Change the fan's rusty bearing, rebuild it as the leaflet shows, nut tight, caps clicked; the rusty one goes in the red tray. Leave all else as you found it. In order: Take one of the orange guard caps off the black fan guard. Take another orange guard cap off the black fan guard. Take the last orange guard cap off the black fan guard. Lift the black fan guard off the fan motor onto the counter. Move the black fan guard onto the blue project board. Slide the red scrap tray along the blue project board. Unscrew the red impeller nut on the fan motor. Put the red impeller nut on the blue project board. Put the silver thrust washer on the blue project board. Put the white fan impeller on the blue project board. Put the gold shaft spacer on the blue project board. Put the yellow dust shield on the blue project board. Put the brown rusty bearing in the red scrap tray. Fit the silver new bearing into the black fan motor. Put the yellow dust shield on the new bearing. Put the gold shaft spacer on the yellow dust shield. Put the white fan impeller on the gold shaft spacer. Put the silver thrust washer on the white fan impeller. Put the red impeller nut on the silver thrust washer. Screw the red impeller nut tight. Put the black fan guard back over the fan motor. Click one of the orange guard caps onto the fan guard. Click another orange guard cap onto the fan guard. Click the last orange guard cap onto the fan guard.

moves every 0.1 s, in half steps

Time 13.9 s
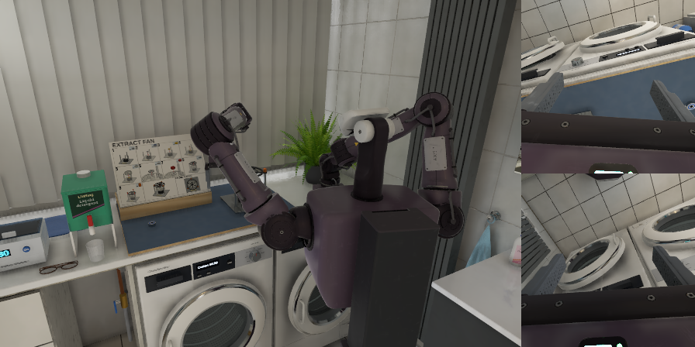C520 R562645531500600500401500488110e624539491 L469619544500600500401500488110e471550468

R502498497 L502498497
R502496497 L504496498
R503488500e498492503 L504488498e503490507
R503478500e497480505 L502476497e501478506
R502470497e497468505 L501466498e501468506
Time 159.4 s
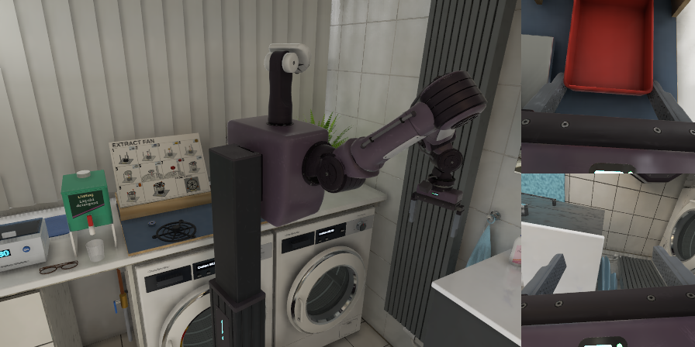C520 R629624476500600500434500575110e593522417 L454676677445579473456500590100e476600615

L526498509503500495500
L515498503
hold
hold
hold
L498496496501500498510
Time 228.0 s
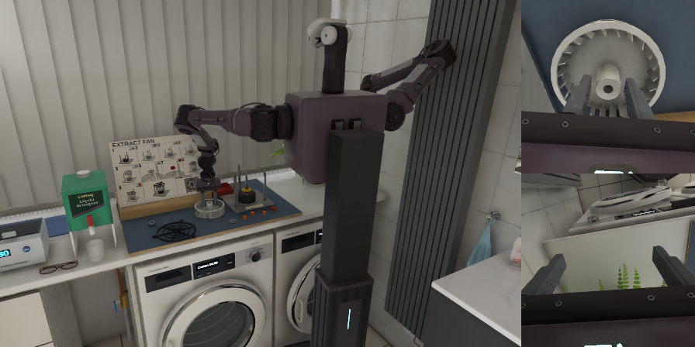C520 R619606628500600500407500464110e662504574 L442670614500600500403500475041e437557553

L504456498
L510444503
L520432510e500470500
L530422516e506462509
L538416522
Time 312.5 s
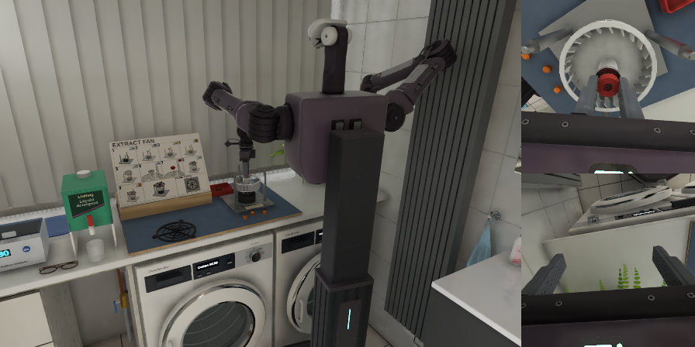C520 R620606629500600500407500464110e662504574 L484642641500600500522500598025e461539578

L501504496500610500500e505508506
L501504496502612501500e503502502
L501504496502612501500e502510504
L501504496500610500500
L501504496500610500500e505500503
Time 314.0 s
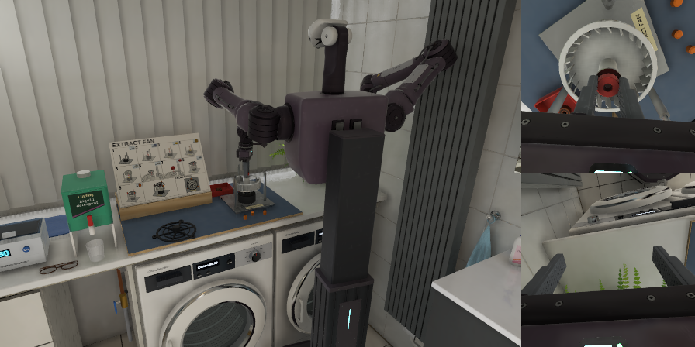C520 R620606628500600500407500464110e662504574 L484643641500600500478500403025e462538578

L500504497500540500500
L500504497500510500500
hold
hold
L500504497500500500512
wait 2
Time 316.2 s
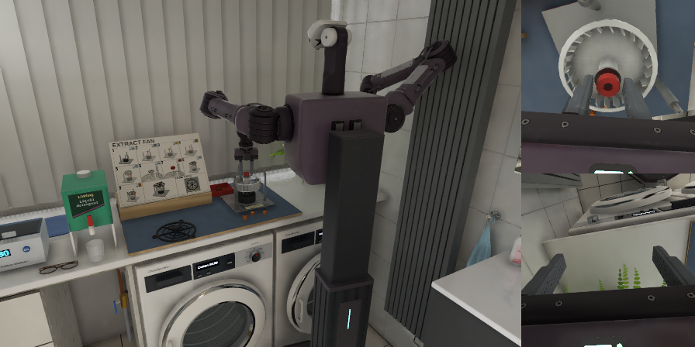C520 R620606628500600500407500464110e662504573 L484643641500600500597500525037e457548577

L500498497500390500500e505498503
L498500496500390500500e507500505
L500498497500390500500e502504504
L500500497500390500500e502504504
L500500497500390500500e505500503
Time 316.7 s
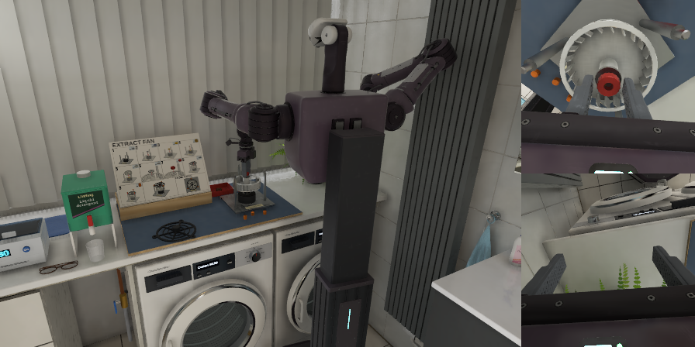C520 R620606629500600500407500464110e662503574 L484642641500600500526500597037e457548577

L501500496500390500500e505502503
L500496497500390500500e503504502
L498498496500390500500e505498503
L498500496500390500500
L500498497500390500500e503500502
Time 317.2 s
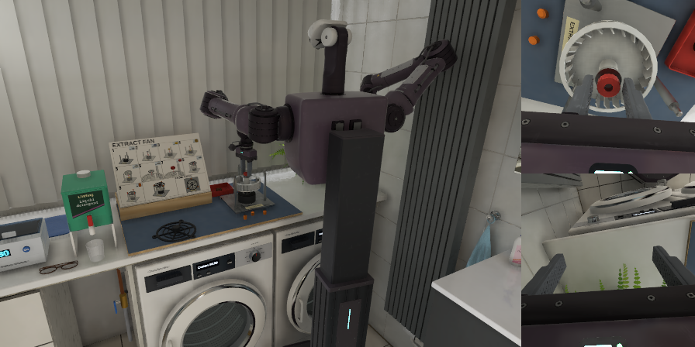C520 R620606628500600500407500464110e662504573 L484642641500600500429500570037e457548577

L498500496500390500500e508494506
L500498500501392498500e503498502
L500500497501390498500e503504502
Re496498509 L499500494500390500500e502508504
L500496497500416500500
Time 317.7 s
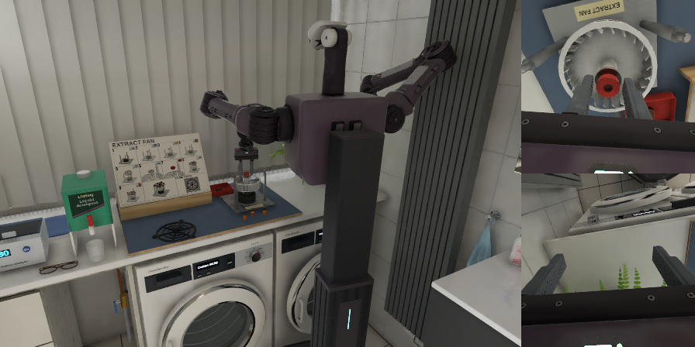C520 R620606629500600500407500464110e662504573 L484643641500600500404500472037e457548577

L500500497500460500500
L498500496
hold
hold
hold
L500498497500500500463
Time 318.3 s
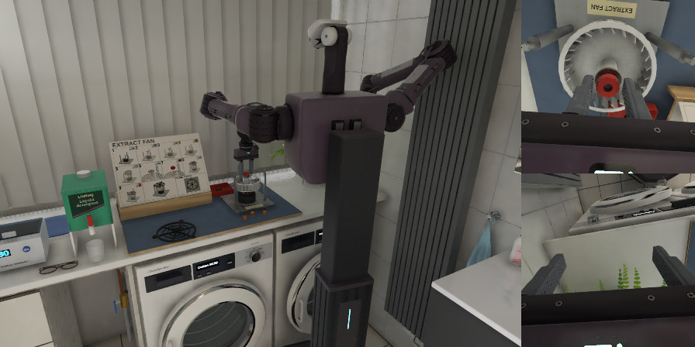C520 R620606628500600500407500464110e662504574 L484643641500600500410500456037e457549577

hold
L500500497
hold
hold
hold
L500500497500508500500
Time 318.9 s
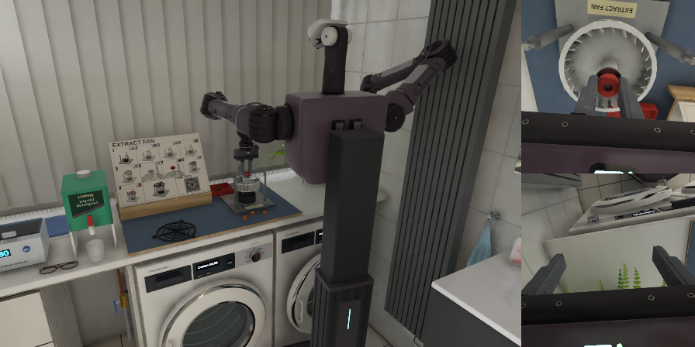C520 R620606629500600500407500464110e662504574 L484643641500600500410500456025e457549577

L500502497500548500500
L500504497500588500500e511484508
L500504497500606500500
L500504497500610500500
L500504497500612500500e515476506
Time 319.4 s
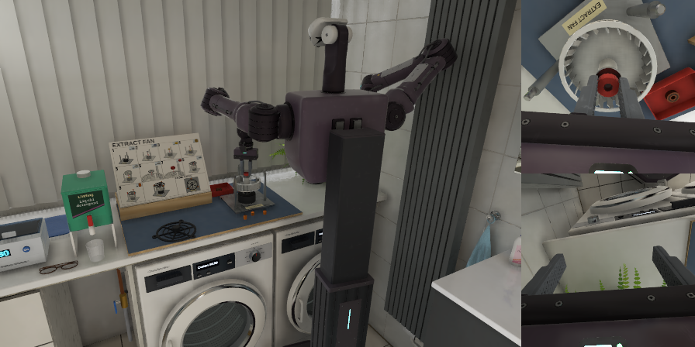C520 R620606628500600500407500464110e662503574 L484643641500600500405500530025e458544577

L500504497500612500500
L500504497500610500500
L500504497500610500500e511494508
L501504496500612500500e505506506
L501504496500612500500e504510505
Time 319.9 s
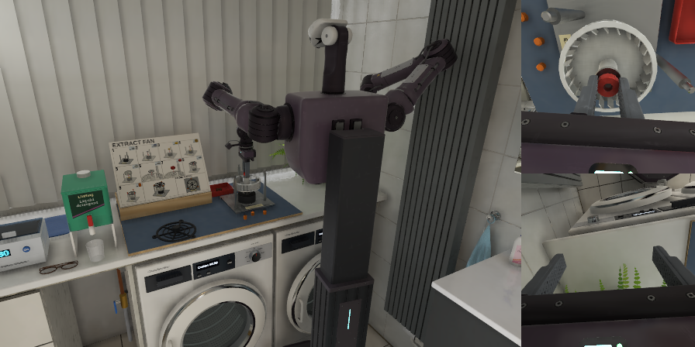C520 R620606629500600500407500464110e662504574 L484643641500600500480500598025e460540578

L501504496500610500500
L501504496502610501500e503502502
L501504496502612501500e500510503
L501504496500612500500e505508506
L501504496500610500500e507506507
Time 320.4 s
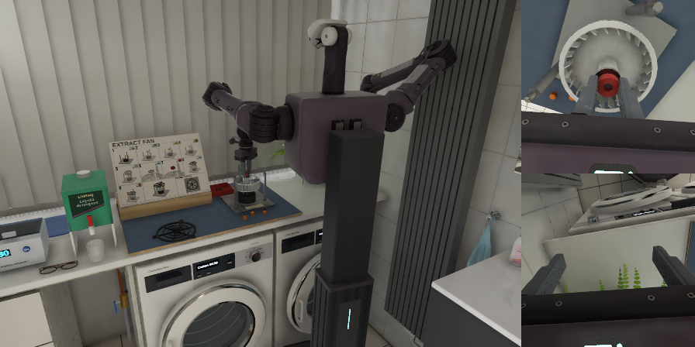C520 R620606629500600500407500464110e662504574 L484643641500600500576500565025e461540578

L501504496500610500500e505508506
L501504496500612500500e505502503
L501504496500612500500e505504503
L501504496500610500500e502510504
L499504494500610500500
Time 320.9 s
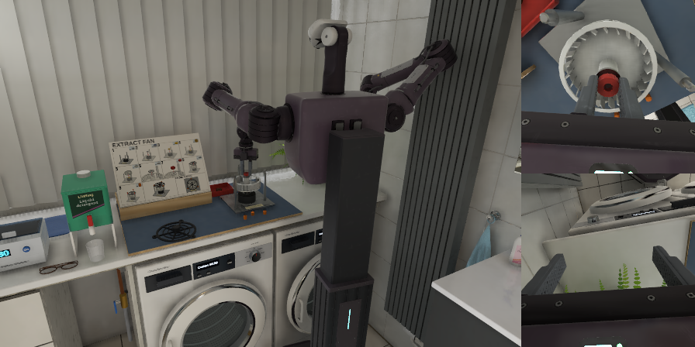C520 R620606628500600500407500464110e662504574 L484643641500600500594500467025e460540578

L499504494500612500500e505500503
L499504494499612502500e502512504
L499504494499610502500
L499504494500610500500e505502503
L500504497500612500500
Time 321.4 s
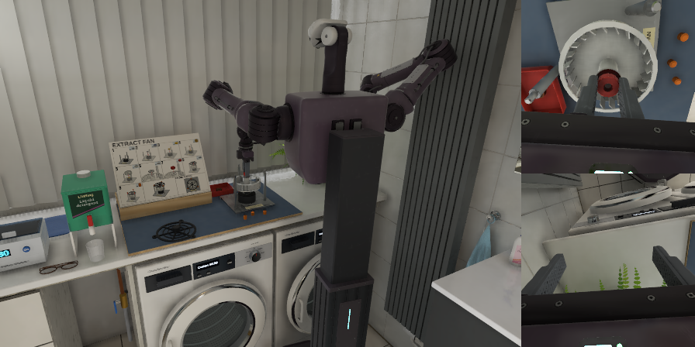C520 R620606629500600500407500464110e662504574 L484643641500600500517500402025e461539578

L500504497500604500500
L500504497500564500500
L500504497500522500500
hold
hold
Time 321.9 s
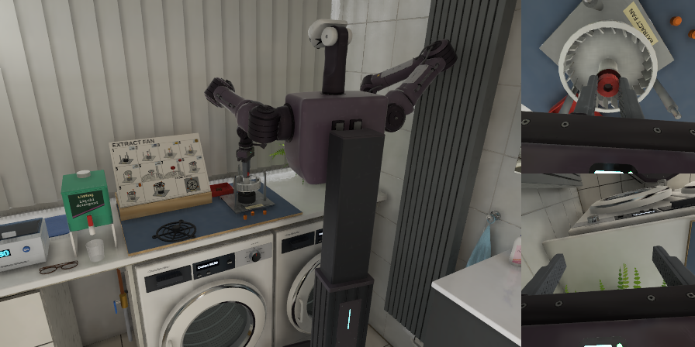C520 R620606628500600500407500464110e662504574 L484643641500600500468500405025e463537578

L498504496502500501512
hold
L498504496500500500500
hold
hold
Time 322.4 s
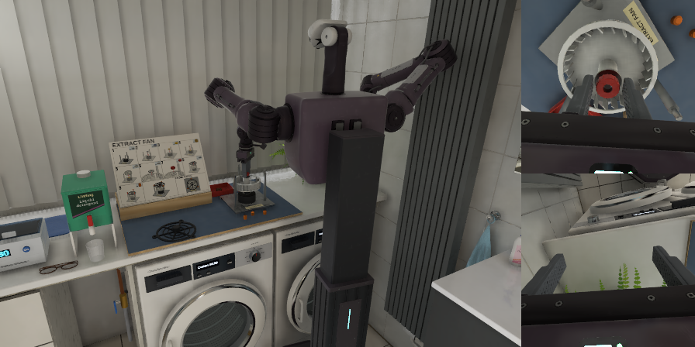C520 R620606629500600500407500464110e662504574 L484644641500600500468500405037e463537578

hold
L501496496500492500500
L500496497500452500500
L500496497500412500500
L500496497500394500500
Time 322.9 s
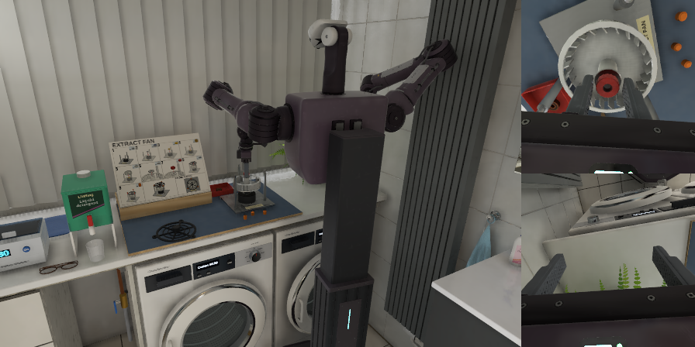C520 R620606628500600500407500464110e662504574 L484643641500600500513500401037e461539578

L500498497501390498500
L497500498503390500500
L498500496500392500500
L498498496500390500500
L500498497500390500500
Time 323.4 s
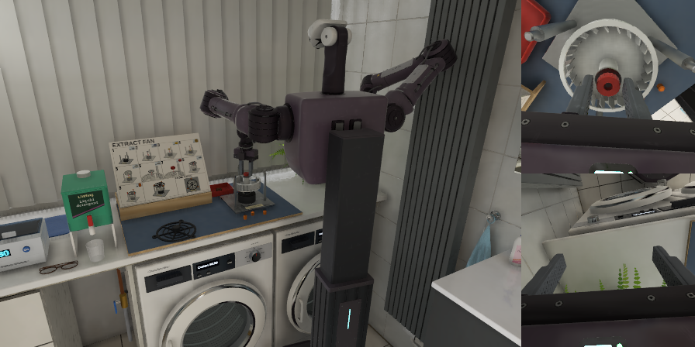C520 R620606629500600500407500464110e662504574 L484643641500600500593500463037e458547577

L500500497500390500500e500512503
L500500497500390500500e508498506
L500498497500390500500e507498505
L501498496500390500500e507500505
L500498497502390501500
